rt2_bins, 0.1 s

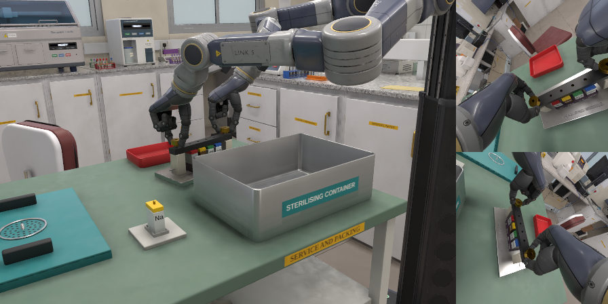R 503 67 100, 0 -1 -100, 99 13 0, 10, tips 15 29 124, 15 64 125, 7 44 66, -10 40 59, -21 40 53. L 615 181 99, 0 1 -100, -79 62 1, 10, tips 15 -29 124, 16 -65 125, 7 -44 66, -9 -41 58, -21 -40 53. Base. Camera 464 1079 347, 3 -95 -30, -100 -2 -3

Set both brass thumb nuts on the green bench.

0 128 128 128 128 128 159 255 128 128 128 128 128 128 128 128 127 128 129 127 128 128 128 128 128 128 128 128 160 255 128 128 128 128 128 128 128 128 128 127 127 127 128 128 128 128 128 128
